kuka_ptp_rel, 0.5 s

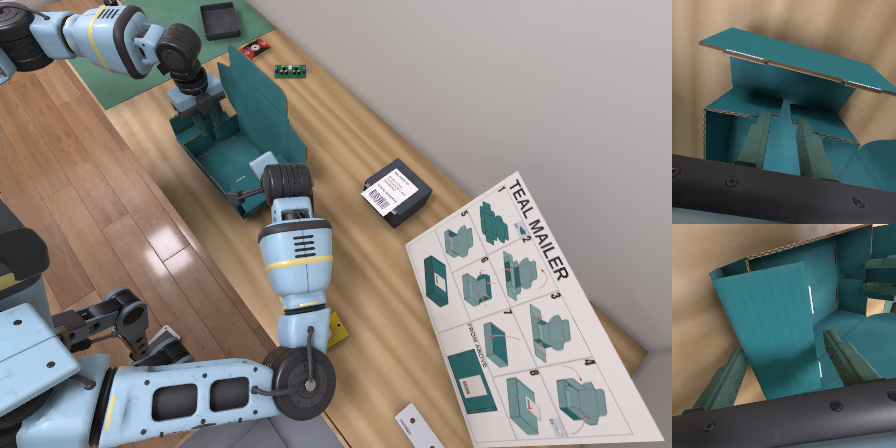R joints 85 43 -54 105 81 -69 60, 547 -124 98, 21 59 -78, 10 78 62, 80. L joints 114 24 -87 80 88 -88 -41, 573 107 74, -4 -6 -100, 99 -13 -3, 28. Torso joints 369. Base. Camera 294 -505 769, 37 26 -89, 65 -76 5

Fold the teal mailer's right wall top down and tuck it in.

R: PTP_REL {A1 -1.10, A2 -1.14, A3 0.52, A4 -0.80, A5 0.45, A6 1.89, A7 -0.19}
R: GRIP(70.3)
L: GRIP(29.4)
